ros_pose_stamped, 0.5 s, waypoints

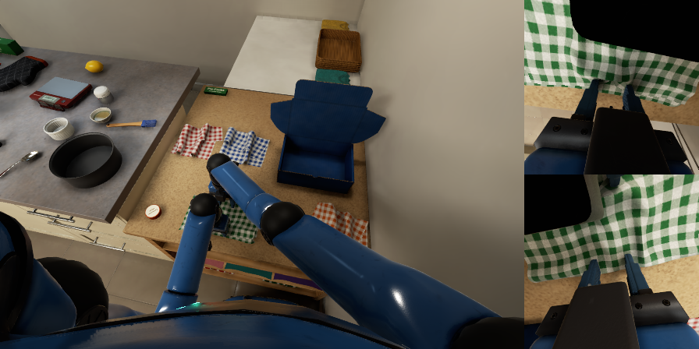R 492 194 20, -7 1 -100, 10 100 0, 43. L 376 201 19, 5 0 -100, -10 -99 -1, 43. Base. Head 7 56. Camera 101 9 824, 55 7 -83, 12 -99 0
right_pose: {position: {x: 0.4920, y: 0.1939, z: 0.0200}, orientation: {x: -0.050, y: -0.998, z: -0.002, w: 0.036}}
right_gripper: {position: 0.0433}
left_pose: {position: {x: 0.3765, y: 0.2008, z: 0.0186}, orientation: {x: -0.998, y: 0.051, z: -0.027, w: 0.001}}
left_gripper: {position: 0.0426}
base: {forward: 0.0000, left: 0.0000, turn_left: 0.000}
head: {pan: 0.120, tilt: 0.979}

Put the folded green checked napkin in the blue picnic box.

right_pose: {position: {x: 0.4917, y: 0.1940, z: 0.0147}, orientation: {x: -0.050, y: -0.998, z: -0.003, w: 0.036}}
left_pose: {position: {x: 0.3765, y: 0.2009, z: 0.0132}, orientation: {x: -0.998, y: 0.051, z: -0.028, w: 0.001}}
base: {forward: 0.0000, left: -0.0001, turn_left: 0.000}
